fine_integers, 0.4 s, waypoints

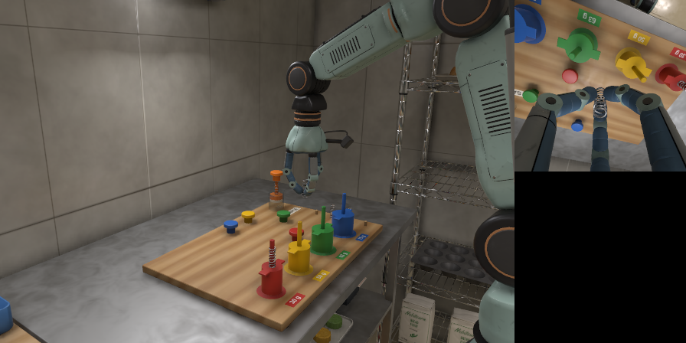R 402 -42 192, 0 0 -100, 10 99 -1, 10, tips 0 -13 146, 12 6 146, -11 6 147. Base. Camera -92 721 477, 62 -74 -26, -76 -64 0
40189,-4195,19160,-1613,-31334,79,1017,0,-1313,14622,1172,635,14608,-1109,639,14668,0,0,0

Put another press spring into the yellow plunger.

37311,2131,17176,-1605,-31289,-29,0,0,-577,14261,72,135,14108,8,1,14015,-17,16,0
